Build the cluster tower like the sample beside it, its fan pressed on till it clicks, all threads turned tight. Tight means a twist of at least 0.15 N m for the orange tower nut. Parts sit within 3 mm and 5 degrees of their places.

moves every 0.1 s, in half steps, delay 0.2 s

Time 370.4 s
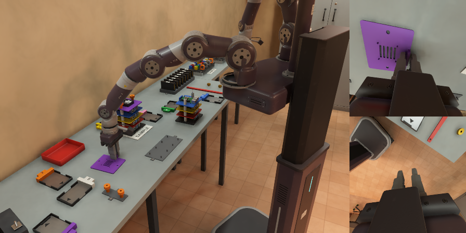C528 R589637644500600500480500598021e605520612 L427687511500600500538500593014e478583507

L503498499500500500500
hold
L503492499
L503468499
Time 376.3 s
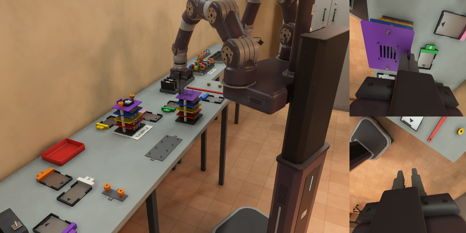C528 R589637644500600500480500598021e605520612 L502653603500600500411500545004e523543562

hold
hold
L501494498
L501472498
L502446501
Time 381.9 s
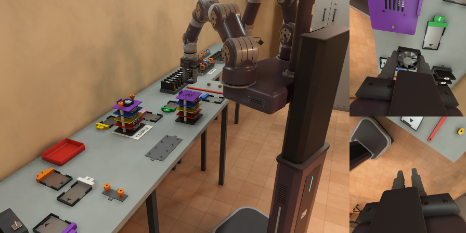C528 R589638644500600499480500598021e605520612 L515641621499600501412499548048e533541567

L486508386498496499500
L490530413498496499500
L494544452
L499540481
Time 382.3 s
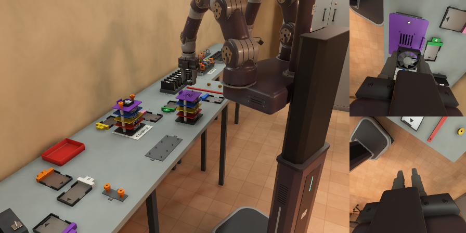C528 R589637644500600500480500598021e605520612 L512642599500600501411500546048e530531557

hold
hold
hold
L500498496
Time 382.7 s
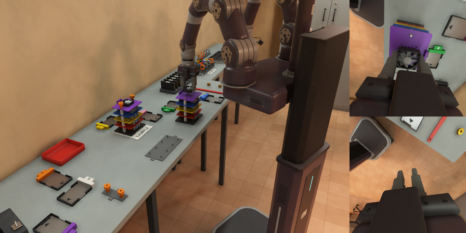C528 R589638645500600500480500598021e605520612 L512647597500600500411500545048e529534558

hold
L499502497
L501512498
L501524498
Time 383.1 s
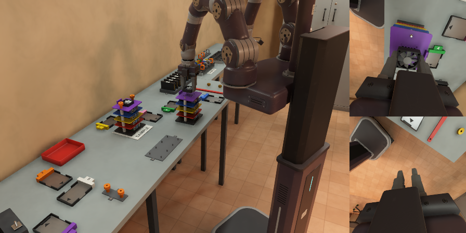C528 R589637644500600500480500598021e605520612 L512647597500600500411500545048e529534558

L501520498
hold
hold
L500498496
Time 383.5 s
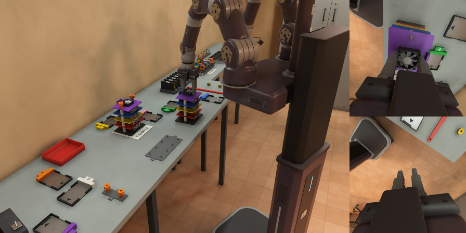C528 R589637644500600500480500598021e605520612 L512651597500600500411500545048e529537560

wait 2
L501500498499500502500
L501504498
L501508498
L499510497
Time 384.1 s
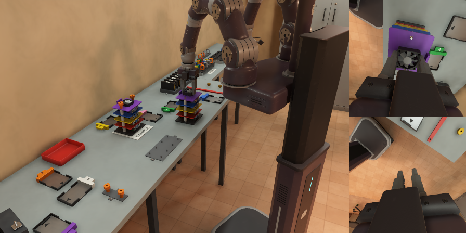C528 R589637644500600500480500598021e605520612 L512651597500600500411500545048e529537560

L499506497
hold
L501500498
hold
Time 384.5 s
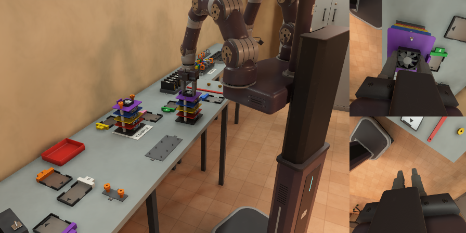C528 R589637644500600500480500598021e605520612 L512653597500600500411500545048e529539561

hold
hold
L500506496
L500512496
L500518496
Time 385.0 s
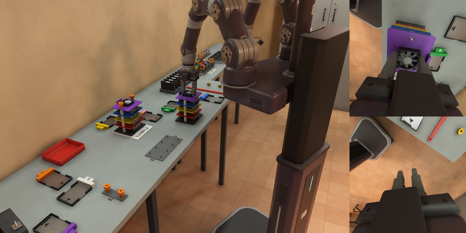C528 R589637644500600500480500598021e605520612 L512653597499600500411500545048e529539561

L500522496
L500524496500500500500
L500526496
hold
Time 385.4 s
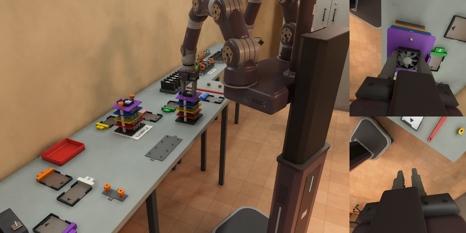C528 R589637644500600500480500598021e604520612 L512653597499600500411499545048e528539561

hold
hold
L500518496
L502510496
L502504496
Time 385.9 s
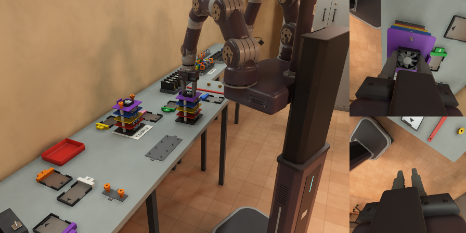C528 R589637644500600500480500598021e604521612 L512653597499600500411499545048e528539561

L502502496
hold
hold
L502498496500500500510
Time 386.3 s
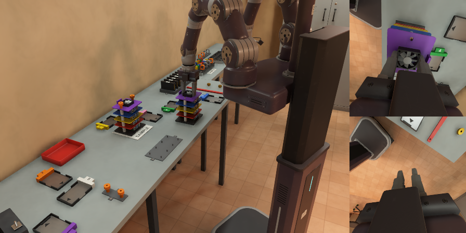C528 R589637644500600500480500598021e605520612 L512653597499600500411499545048e529539561

hold
hold
hold
L499490497
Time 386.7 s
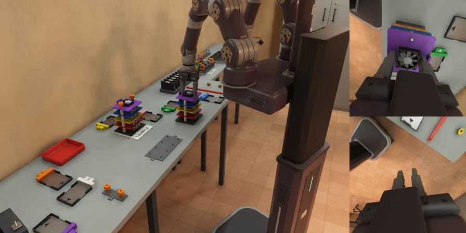C528 R589637644500600500480500598021e605520612 L512653597499600500411499545058e529539561

L499464497
L495442488
L482436461
L470450429
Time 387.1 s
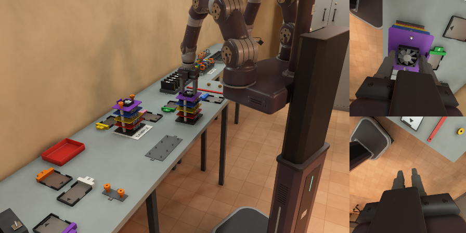C528 R589637644500600500480500598021e605520612 L512647596499600500411499545058e530534558

L456480404
L449510391498502499500
L448524386
L448524386
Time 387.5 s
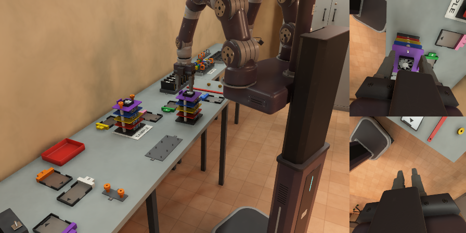C528 R589637644500600500480500598021e605520612 L504642579499600500411499546058e525526547

L448522386499502502500
L449524384
L449524384
L449524387
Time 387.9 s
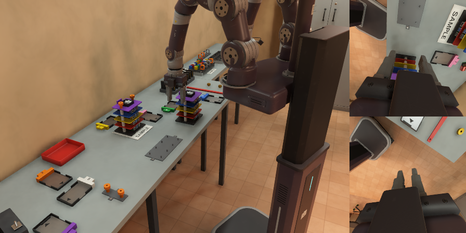C528 R589637644500600500480500598021e605520612 L493647556500600500412499547058e515527536

L448524386498502499500
L448524386
L448524386499502502500
L448524389
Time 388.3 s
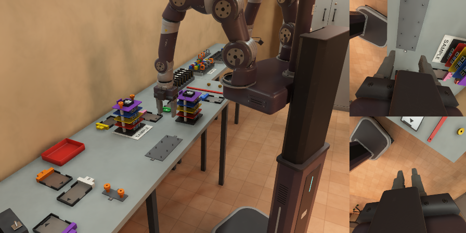C528 R589637644500600500480500598021e605520612 L482652532500600501412500548058e505530523

L449524387
L448524386497502501500
L448524386
L446524385
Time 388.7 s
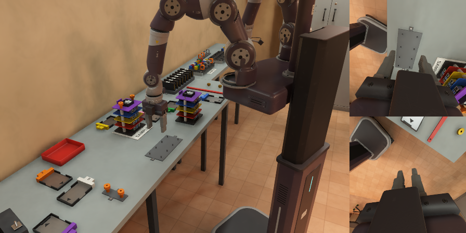C528 R589637644500600500480500598021e605520612 L472657509500600501413500549058e497535507

L447524388499502502500
L448524386
L448524386
L448524386497502501500
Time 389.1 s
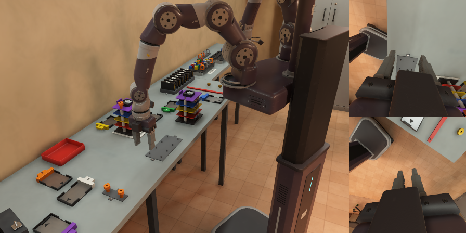C528 R589637644500600500480500598021e605520612 L461663486500600501413499550058e492543491

L448524389
L450524389
L453524398
L460524413
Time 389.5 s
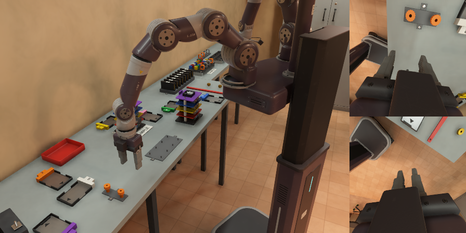C528 R589637644500600500480500598021e605520612 L450668463500600501414500551058e489554477

L474530438
L487530466
L496518486
L499504497499502502500
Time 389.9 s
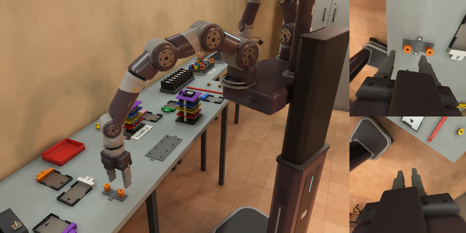C528 R589637644500600500480500598021e605520612 L445674449501600501414500551058e487566470

hold
hold
hold
hold
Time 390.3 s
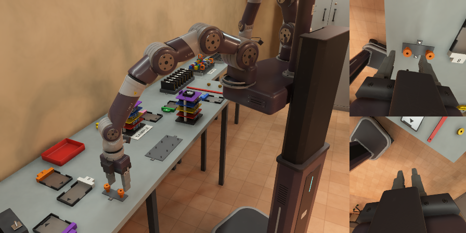C528 R589637644500600500480500598021e605520612 L444674449500600500414500551058e487567470

hold
L504496500
hold
hold
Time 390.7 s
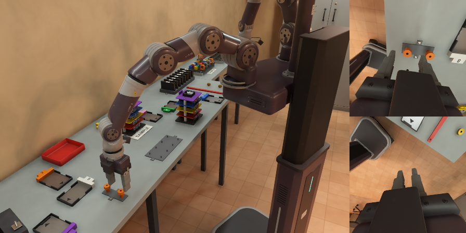C528 R589637644500600500480500598021e605520612 L444674449500600500414500551058e487566470

hold
L503520499500488500475
L504540500500480500500
L504542500500484500500
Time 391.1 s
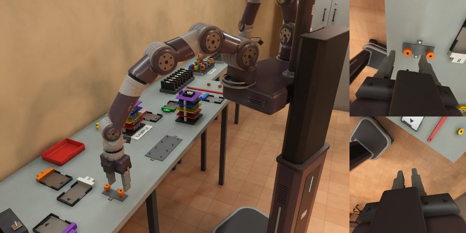C528 R589637644500600500480500598021e605520612 L444676449500600500413500549050e487568469

L503530499
L503516499499498502500
hold
hold
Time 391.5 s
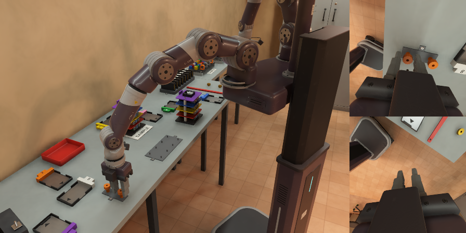C528 R588637644500600500480500598021e605520612 L445683449500600500409500542033e487574469

hold
L502498501500500500466
hold
hold
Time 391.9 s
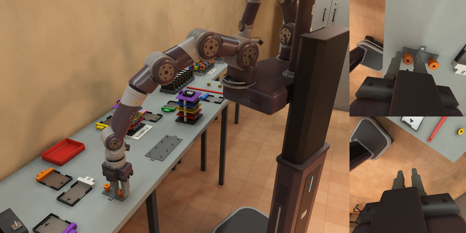C528 R589637644500600500480500598021e605520612 L445683449500600500409500542031e487574469

L503498499
L503492499
L503466499
L504436505
L517418527500498500500
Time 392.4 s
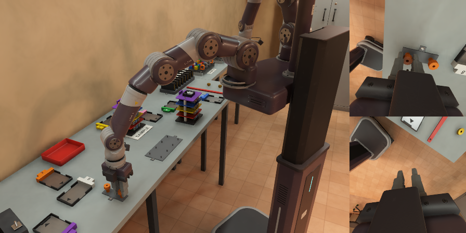C528 R589637644500600500480500598021e605520612 L445682449500600500409500542022e487572469

L531414557500494500500
L544432587501490498500
L554456606501490498500
L558470613501488498500
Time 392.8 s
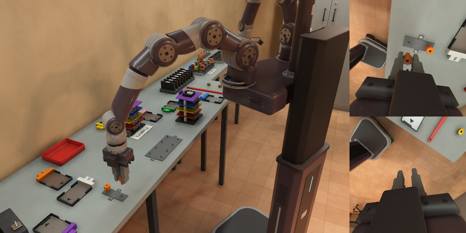C528 R589637644500600500480500598021e605520612 L448666457499600499408499540022e489553476

L559472615501488498500
L560472613501488498500
L560472613503488499500
L560470613503488499500
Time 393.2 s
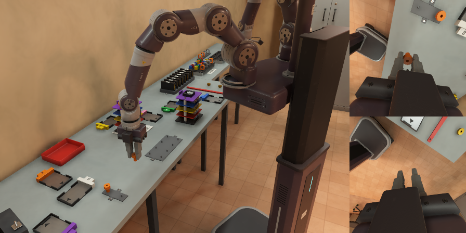C528 R589637644500600500480500598021e604520612 L459660480499600499405500532022e493541490

L560470613503488499500
L560470613501488498500
L560472613501488498500
L558472613503488499500
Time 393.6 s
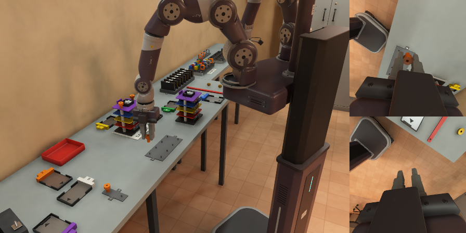C528 R589637644500600500480500598021e605520612 L470655504499600499403499524022e499532506

L559472615503488499500
L560472613503488499500
L560472613503488499500
L558474613502486496500
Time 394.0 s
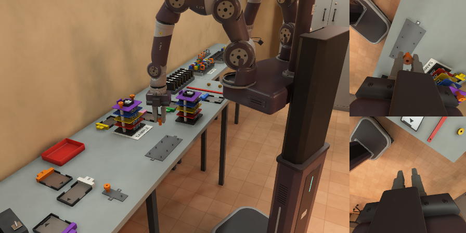C528 R589637644500600500480500598021e605520612 L481649528499600499401499515022e507526521

L557474614502488496500
L555472613503488499500
L556472612503488499500
L557472614503488499500
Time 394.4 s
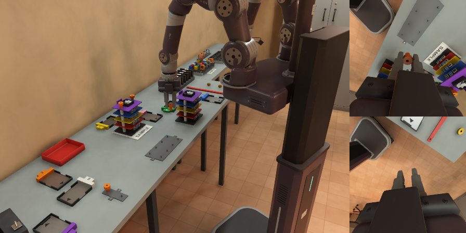C528 R589637644500600500480500598021e605520612 L492644551499600499400499507022e517523535

L556476612501488498500
L550494602501488498500
L542514583503490499500
L525532547
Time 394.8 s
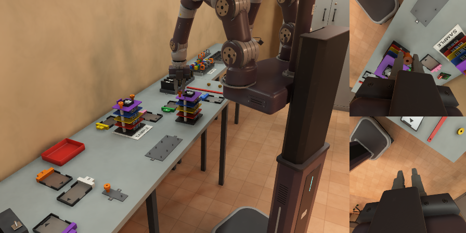C528 R589637644500600500480500598021e605520612 L503639575499600499400499498022e526524546

L511540517
L502530501
hold
L501500498500500500500
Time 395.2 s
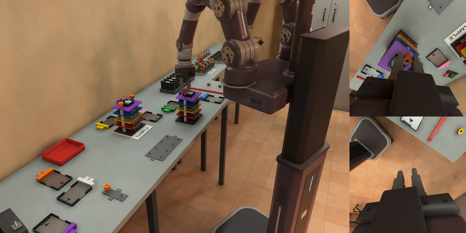C528 R589638644500600500480500598021e605520612 L507645584500600500400500495022e526530552

L501498498
hold
hold
hold
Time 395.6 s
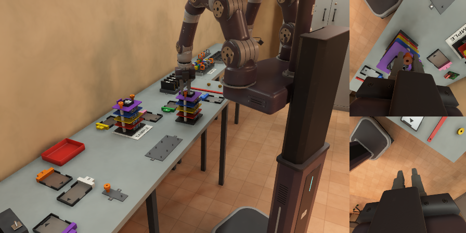C528 R589637644500600500480500598021e605520612 L507646584500600500400500495022e526530552

hold
L500498496
hold
hold
hold
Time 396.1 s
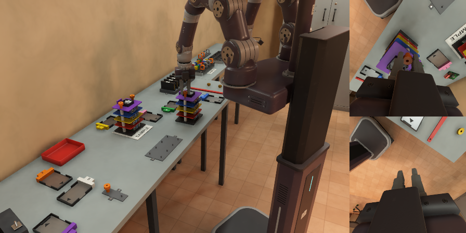C528 R589637644500600500480500598021e605520612 L507646584500600500400500495022e526530552

L500502509
L499504520502500501500
L499504515
hold
L501498498
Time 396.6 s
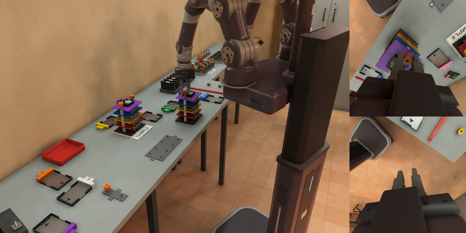C528 R589637644500600500480500598021e605520612 L507647586499600500400499495022e526531553

hold
hold
hold
L501500498
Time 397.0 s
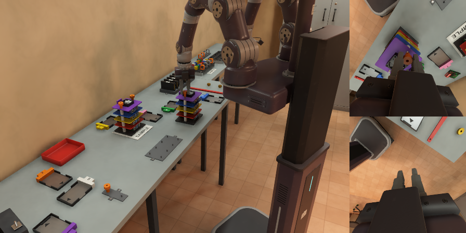C528 R589637644500600500480500598021e605520612 L507647587499600500400499495022e526531553

L501502498
L501504498
L501506498
L499506497
L501498498
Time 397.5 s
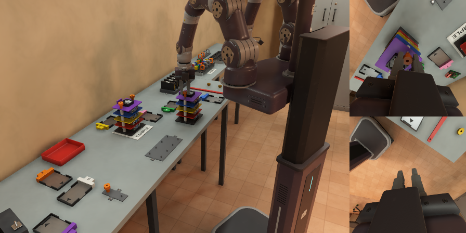C528 R589637644500600500480500598021e605520612 L507648587499600500400499495022e526532554

hold
hold
hold
hold
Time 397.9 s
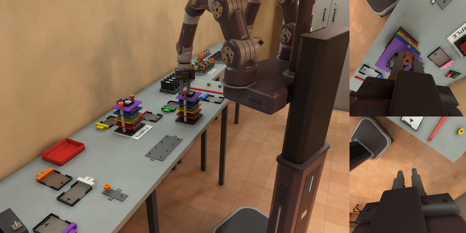C528 R589638644500600500480500598021e605520612 L507648587499600500400499495022e526532554

hold
hold
L500498496
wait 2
L501502498
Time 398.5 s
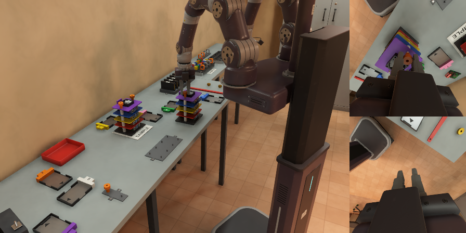C528 R589637644500600500480500598021e605520612 L507648587499600500400499495022e526532554

L501504498
L499504497
L499504497
L501504498
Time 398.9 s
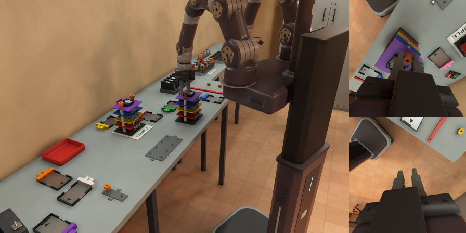C528 R589637644500600500480500598021e605520612 L507648587499600500400499495022e526532554

L501504498
hold
L501498498
hold
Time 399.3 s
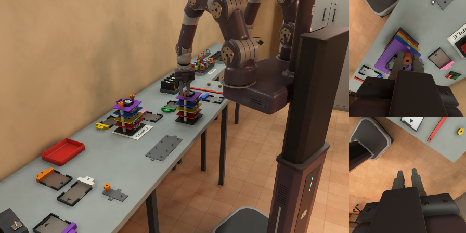C528 R589637644500600500480500598021e605520612 L507649586500600500400500495022e525533554

hold
hold
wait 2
L501498498502500501507
hold
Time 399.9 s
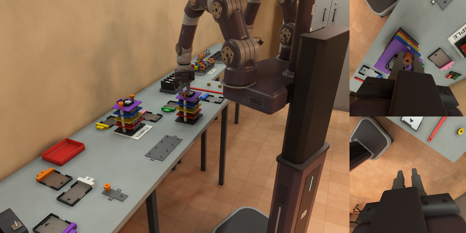C528 R589637644500600500480500598021e605520612 L507649586500600500400500495022e525533554

L501498498502520501500
L501498498500566500500
L501498498500602500500
L503498499499616502500
